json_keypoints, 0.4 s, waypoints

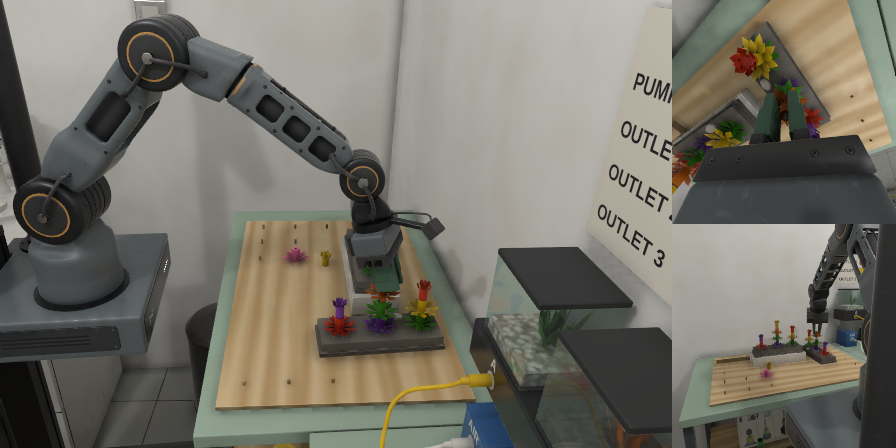R 589 -128 133, 28 -14 -95, -46 -89 0, 13. Base. Camera 386 -848 613, 14 88 -45, 99 -14 3
{"arm": {"points": [556.0, -110.9, 247.5, 596.7, -113.2, 133.4, 581.4, -142.7, 133.4]}, "base": [0.0, 0.0, 0.000]}

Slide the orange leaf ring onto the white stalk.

{"arm": {"points": [555.7, -110.8, 238.3, 600.2, -106.5, 124.3, 578.0, -149.4, 124.3]}}
